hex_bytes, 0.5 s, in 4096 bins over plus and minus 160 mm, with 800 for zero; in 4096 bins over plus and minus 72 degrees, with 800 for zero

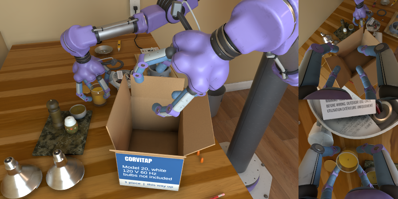R -223 612 797, 13 98 16, -63 21 -75, 77, tips 0 -48 179, 48 0 179, 0 48 179, -47 0 179. L 29 318 434, -56 75 35, 9 -37 93, 87, tips 0 53 179, 53 0 178, 0 -53 178, -53 0 178. Camera 678, 1 64 77, 100 -1 0

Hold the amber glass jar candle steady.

801801800800800800BE88008D97B76CA7FB7938016DD79D93B7FD7938008008008008008008E3800800800800800800800800800800800800
